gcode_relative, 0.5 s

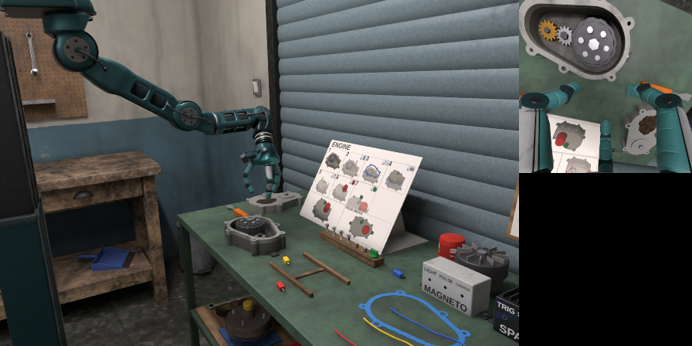R 598 -29 138, -6 2 -100, 19 98 1, 76, tips 0 -51 153, 38 22 153, -38 22 153. Base. Camera 39 -1237 520, 40 89 -24, 91 -42 -5

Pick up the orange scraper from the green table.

G91 G1 X1.1 Y64.2 Z12.9 A4.3 B-1.2 C35.0 S66.5
M100 (thumb) 0.0 6.6 0.1
M100 (index) -2.5 -0.2 -0.1
M100 (middle) 2.5 -0.2 -0.1
